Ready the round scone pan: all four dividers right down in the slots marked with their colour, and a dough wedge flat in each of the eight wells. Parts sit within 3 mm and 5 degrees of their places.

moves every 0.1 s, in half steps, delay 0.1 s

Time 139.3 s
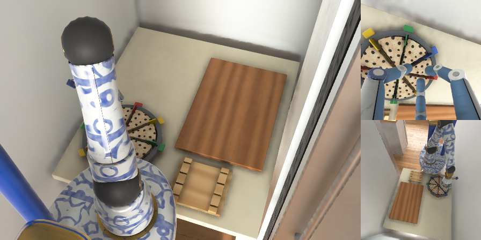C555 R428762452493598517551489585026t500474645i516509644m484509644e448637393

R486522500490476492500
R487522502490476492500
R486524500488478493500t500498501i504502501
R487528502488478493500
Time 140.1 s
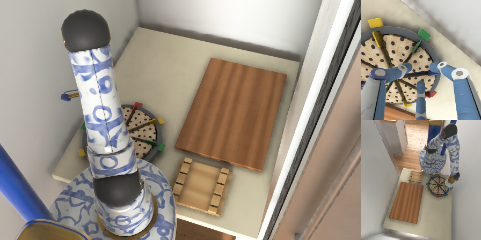C555 R422773452500600501521499598039t500473647i524514647m476514647e444646408

hold
hold
hold
R496512498
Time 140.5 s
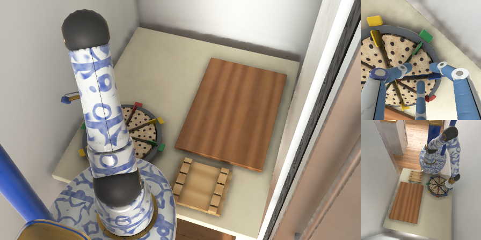C555 R422775452500600500520500598039t500473647i524514647m476514646e443647408

R494524495
R497526495
R501520497
R502512499
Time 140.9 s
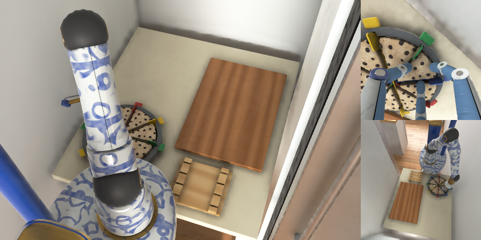C555 R422779451500600500520500598039t500473647i524514647m476514646e442649411

R500508500
R501504502
hold
R503502501
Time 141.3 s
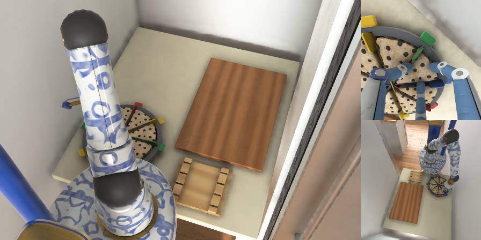C555 R422781451500600500520500598039t500473647i524514647m476514646e441650412

R504500499
R503500501
hold
hold
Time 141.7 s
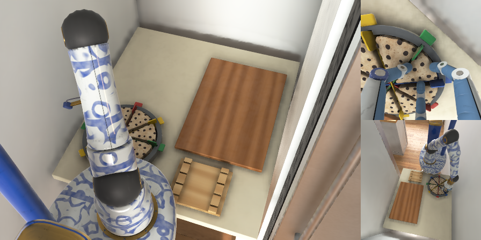C555 R422781452500600500520500598039t500473647i524514647m476514646e442650412

R504500502
R507500503
Ri499501500
hold
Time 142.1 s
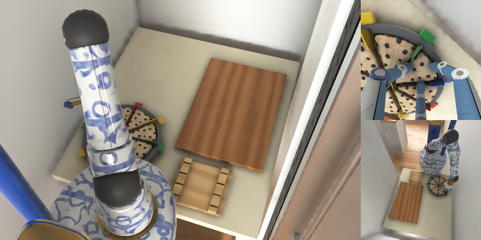C555 R423781452500600500520500598039t500472647i524514647m476514646e442650412

hold
R500498500t500496500i503502500m497502500
R500496500i504502500
R500492500t500497500
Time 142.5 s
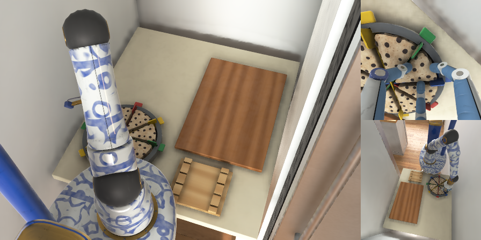C555 R423781452500600500520500598042t500471647i525515647m475514646e442649412

R500486500i502500500
R500476500
R500468500
R500476500
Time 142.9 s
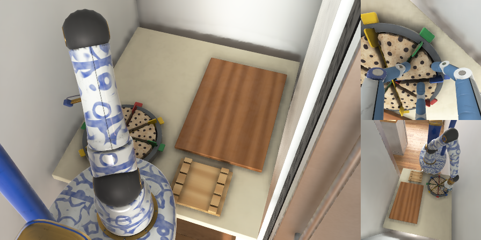C555 R423778452500600500520500598047t500469647i527516647m473515646e443648410

hold
R500500500
hold
R500498500t500497500i502501500m498502500
R502486499501502502500t500491500i507504500m493504500
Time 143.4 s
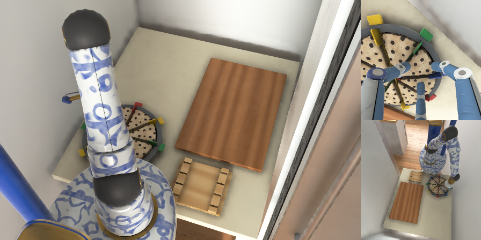C555 R423775452500600500520500598047t500469647i527516647m473515646e444646408

R504470499504508502500t500486500i512507500m488507500
R513452498508524502500t500483500i515509500m485508500
R522440500514540503500t500483500i516509500m484509500
R529436497519556506500t500482500i516510500m483510500
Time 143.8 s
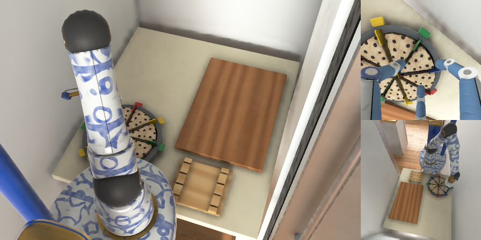C555 R424769452499600503528497596071t500456647i537521647m463521647e445643403

R537440497523568509500t500482500i516510500m483510500
R539446497522572511500t500482500i516510500m483510500
R539454497523570516500t500482500i517509500m484509500
R539460497523568520500i514508499m486508499
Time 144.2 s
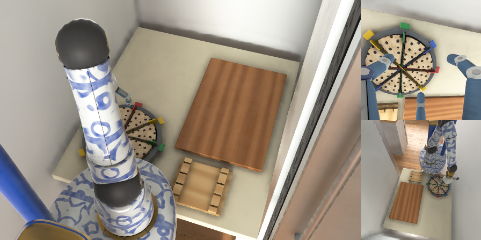C555 R432755452498598520569487571117t500433647i557533647m443533647e447634386

R537462497522568521500t500493500
R535466498520562523500t500494500
R530474499517554522500t500497499
R523482499511538517500
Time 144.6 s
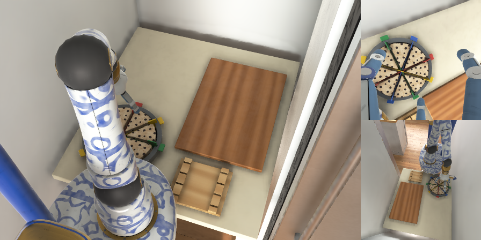C555 R440747452496593537596494527142t500419647i571541646m429541646e451631372

R514490500507522510500t500501500
R507496500505510504500
hold
R500500500500500500500
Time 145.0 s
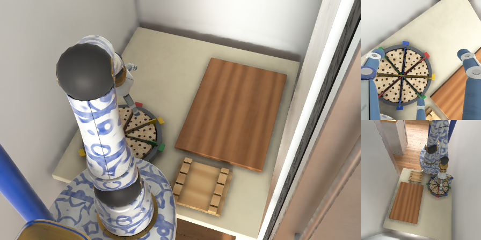C555 R443744452495589545600502507142t500418647i571541646m429541646e452630367

hold
hold
hold
hold
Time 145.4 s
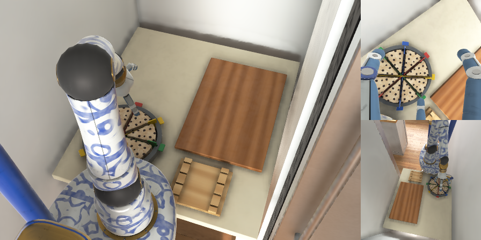C555 R443744452495590544600502507142t500418647i571541646m429541646e452630367

hold
hold
hold
hold
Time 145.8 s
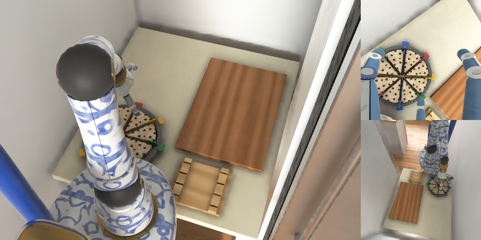C555 R443744452495590544600502507142t500418647i571541646m429541646e452630367

hold
hold
hold
hold
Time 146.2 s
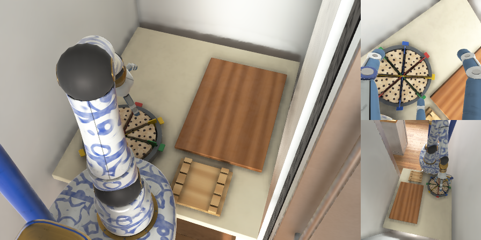C555 R443744452495590544600502507142t500418647i571541646m429541646e452630367

done
